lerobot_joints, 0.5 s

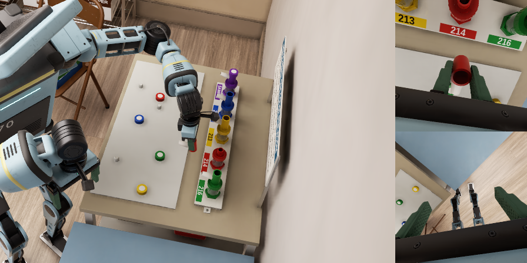R joints 124 15 -76 76 -78 111 -114, 495 -62 426, 0 0 -100, 0 -100 0, 110. L joints 76 75 -66 104 73 -81 62, 450 467 133, 13 9 -99, 55 -84 0, 29. Torso joints 475. Base. Camera 1117 -453 1534, -38 53 -76, 73 68 11
{"right_j1.pos": 123.6, "right_j2.pos": 14.7, "right_j3.pos": -75.5, "right_j4.pos": 75.9, "right_j5.pos": -78.2, "right_j6.pos": 111.5, "right_j7.pos": -114.5, "right_grip.pos": 100, "left_j1.pos": 75.6, "left_j2.pos": 75.0, "left_j3.pos": -65.9, "left_j4.pos": 104.3, "left_j5.pos": 72.9, "left_j6.pos": -81.3, "left_j7.pos": 61.9, "left_grip.pos": 26, "t1.pos": 475.0, "forward.pos": 0.0, "left.pos": 0.0, "turn_left.pos": 0.0}

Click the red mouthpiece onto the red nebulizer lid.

{"right_j1.pos": 123.6, "right_j2.pos": 14.7, "right_j3.pos": -75.5, "right_j4.pos": 76.0, "right_j5.pos": -78.2, "right_j6.pos": 111.5, "right_j7.pos": -114.4, "right_grip.pos": 100, "left_j1.pos": 79.7, "left_j2.pos": 68.2, "left_j3.pos": -63.2, "left_j4.pos": 83.7, "left_j5.pos": 71.1, "left_j6.pos": -81.0, "left_j7.pos": 46.7, "left_grip.pos": 16, "t1.pos": 475.0, "forward.pos": -0.2, "left.pos": 0.1, "turn_left.pos": 0.0}
